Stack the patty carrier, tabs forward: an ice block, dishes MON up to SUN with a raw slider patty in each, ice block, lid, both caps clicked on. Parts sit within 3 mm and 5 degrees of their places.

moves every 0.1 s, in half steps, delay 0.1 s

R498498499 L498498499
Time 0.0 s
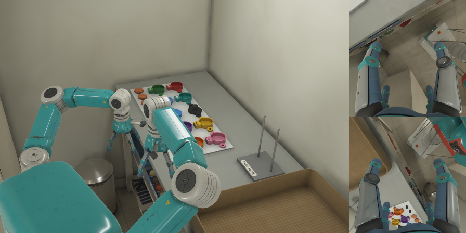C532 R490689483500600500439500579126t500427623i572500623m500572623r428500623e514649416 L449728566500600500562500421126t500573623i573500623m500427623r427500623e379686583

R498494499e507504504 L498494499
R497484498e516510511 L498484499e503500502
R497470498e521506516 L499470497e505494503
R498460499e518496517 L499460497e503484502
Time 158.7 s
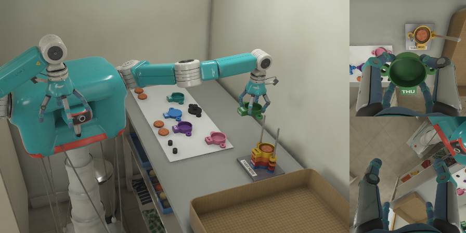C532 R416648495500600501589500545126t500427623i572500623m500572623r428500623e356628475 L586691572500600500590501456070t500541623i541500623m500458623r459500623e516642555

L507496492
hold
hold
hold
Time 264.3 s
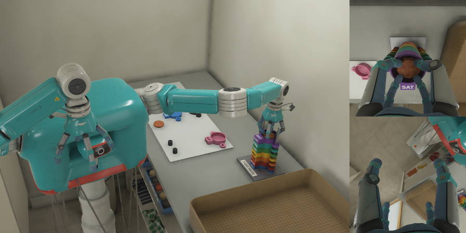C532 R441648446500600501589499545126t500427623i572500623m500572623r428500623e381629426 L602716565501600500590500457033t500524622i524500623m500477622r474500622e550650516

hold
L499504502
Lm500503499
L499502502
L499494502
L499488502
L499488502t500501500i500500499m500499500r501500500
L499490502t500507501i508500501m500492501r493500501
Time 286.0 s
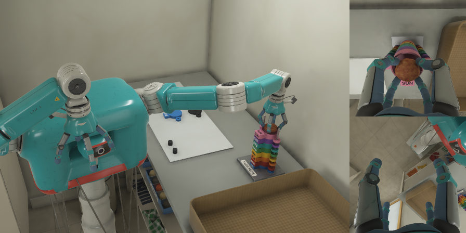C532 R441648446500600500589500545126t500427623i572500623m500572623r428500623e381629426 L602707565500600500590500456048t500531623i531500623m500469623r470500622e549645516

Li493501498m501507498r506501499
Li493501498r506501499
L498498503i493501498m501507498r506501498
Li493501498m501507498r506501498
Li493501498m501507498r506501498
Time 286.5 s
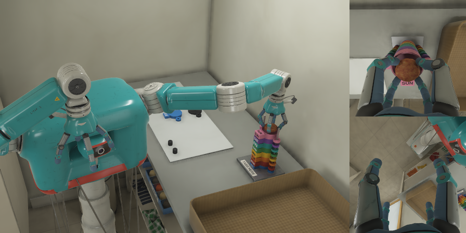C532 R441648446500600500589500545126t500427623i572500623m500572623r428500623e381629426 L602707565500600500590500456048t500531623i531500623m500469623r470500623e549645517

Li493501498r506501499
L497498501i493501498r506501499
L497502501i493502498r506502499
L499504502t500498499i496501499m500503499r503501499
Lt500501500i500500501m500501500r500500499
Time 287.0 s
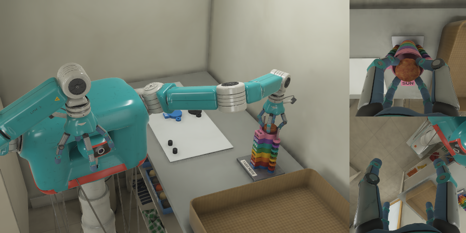C532 R441648446500600500589500545126t500427623i572500623m500572623r428500623e381629426 L602707565500600500590500456048t500531623i531500623m500469623r469500623e549645516

Lt500502500i502500500m500499500r499500500
Lt500503500i503500500m500497500r497500500
Lt500503500i504500499m500496500r496500500
Lt500503500
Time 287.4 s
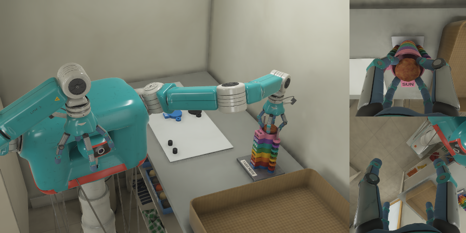C532 R441648446500600500589500545126t500427623i572500623m500572623r428500623e381629426 L602708565500600500590500456052t500533623i533500623m500467623r468500623e549645516

L499498502i502500500m500497500r497500500
hold
Lt500501500
Li501500500
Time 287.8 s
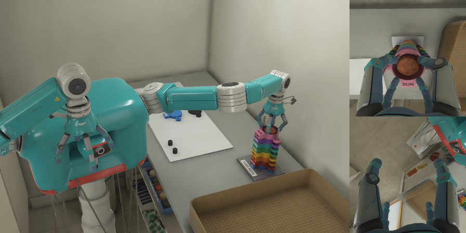C532 R441648446500600500589500545126t500427623i572500623m500572623r428500623e381629426 L602708565500600500590500456060t500536623i537500623m500463623r464500623e549645516

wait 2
L499472502
L496446503t500505500i504500500m500496500r495500500
L489426512t500513500i513500500m500487500r487500500
L476420526r487500500e487458511
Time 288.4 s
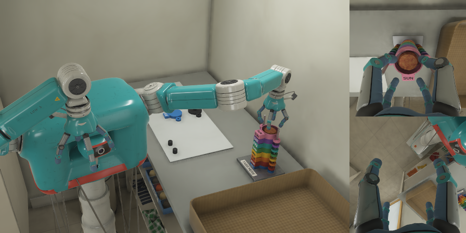C532 R441648446500600501589500545126t500427623i572500623m500572623r428500623e381629426 L601698566500600500590500456069t500542623i541500623m500459623r459500623e548641517

L455446548r491500500e489460512
L434478569e495472513
L427496578500498500500e501480519
L427502578e504482525
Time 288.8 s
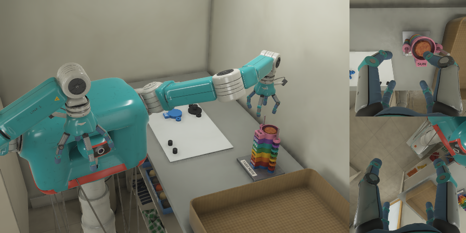C532 R441648447500600500589500545126t500427623i572500623m500572623r428500623e381629426 L589692579500600500590500457085t500549623i549500623m500451623r451500623e546634520

L429508577e509486530
L429514577e512488536
L429522577e515492543
L429526575e517496548
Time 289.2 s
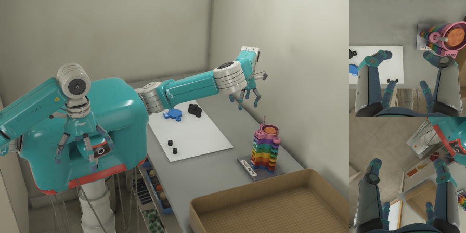C532 R441648446500600501589500545126t500427623i572500623m500572623r428500623e381629426 L573695595500600500590500457085t500549623i550500623m500451623r451500623e549631528

L431534574e518498554
L432538572
L433540570500498500500
L433542570
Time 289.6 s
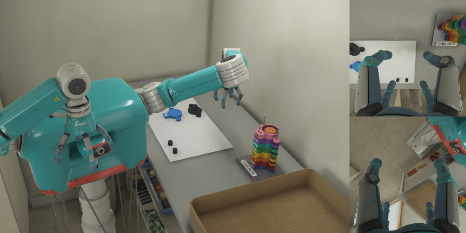C532 R441648447500600501589500545126t500427623i572500623m500572623r428500623e381629426 L558704611500600500590500457085t500549623i550500623m500451623r451500623e553631541

L435544571
L435542571
L435542571
L433542570
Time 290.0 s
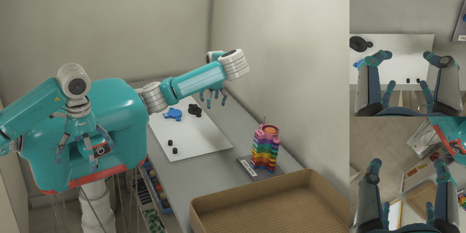C532 R441648447500600501589500545126t500427623i572500623m500572623r428500623e381629426 L544714626500600499591500458085t500549623i550500623m500451623r451500623e555634560

L433542570
L435542571502498501500
L435542571
L433542570
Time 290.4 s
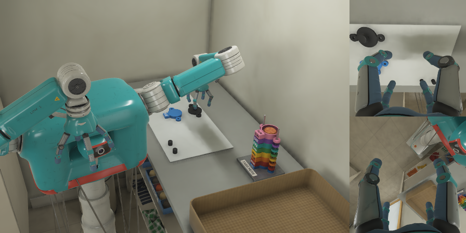C532 R441648447500600501589500545126t500427623i572500623m500572623r428500623e381629426 L530723641499600500591500459085t500549623i550500623m500451623r451500623e554640580

L433542570
L435542571
L435542571
L434542569
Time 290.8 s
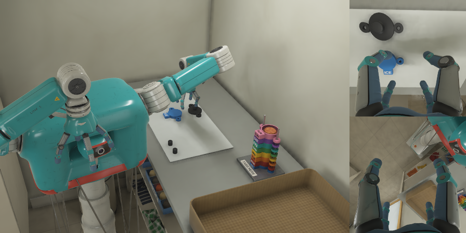C532 R441648447500600501589500545126t500427623i572500623m500572623r428500623e381629426 L515733657499600500591500459085t500549623i550500623m500451623r451500623e547648599

L441538561501498498500
L450530552
L467520534
L483510518
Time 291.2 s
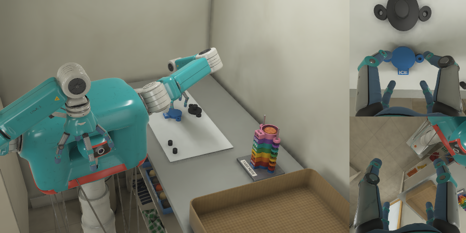C532 R441648447500600500589500545126t500427623i572500623m500572623r428500623e381629426 L505740668500600500591500459085t500549623i550500623m500451623r451500623e538655611

L493502508
hold
hold
hold
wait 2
